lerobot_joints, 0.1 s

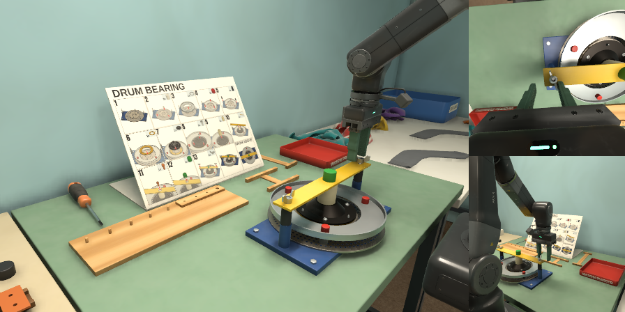R joints -9 18 113 0 50 9, 391 -11 973, -1 0 -100, -1 100 0, 44. Torso joints 464. Base. Camera 76 754 1239, 65 -68 -34, -72 -70 2
{"j1.pos": -9.4, "j2.pos": 18.0, "j3.pos": 112.7, "j4.pos": 0.1, "j5.pos": 49.6, "j6.pos": 8.9, "grip.pos": 40, "t1.pos": 464.4, "forward.pos": 0.0, "left.pos": 0.0, "turn_left.pos": 0.0}

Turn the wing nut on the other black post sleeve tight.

{"j1.pos": -6.6, "j2.pos": 18.6, "j3.pos": 111.9, "j4.pos": 0.1, "j5.pos": 49.6, "j6.pos": 6.2, "grip.pos": 40, "t1.pos": 464.4, "forward.pos": 0.1, "left.pos": 0.0, "turn_left.pos": 0.0}
